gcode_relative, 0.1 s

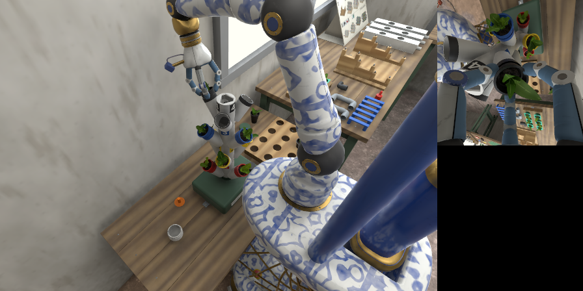R 452 0 481, -34 5 -94, 65 -71 -27, 40, tips 0 -27 146, 25 14 146, -25 14 146. Base. Camera -10 454 980, 44 -47 -77, -76 -65 -3

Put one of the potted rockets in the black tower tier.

G91 G1 X0.0 Y0.0 Z0.0 A0.0 B0.0 C0.0 S39.2
M100 (thumb) 0.0 -9.4 3.0
M100 (index) 11.9 5.9 3.9
M100 (middle) -11.8 6.1 4.1
